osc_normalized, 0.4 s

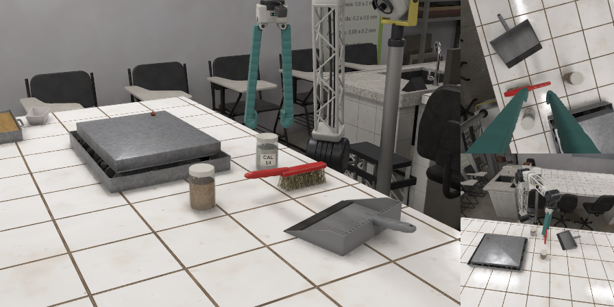R 551 395 217, 1 -2 -100, 95 -33 1, 70. Camera 1247 1643 609, -40 -86 -33, -91 42 -1

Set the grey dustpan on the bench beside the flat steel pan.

[-0.153, 0.575, -0.157, 0.013, -0.002, 0.260, 0.27]
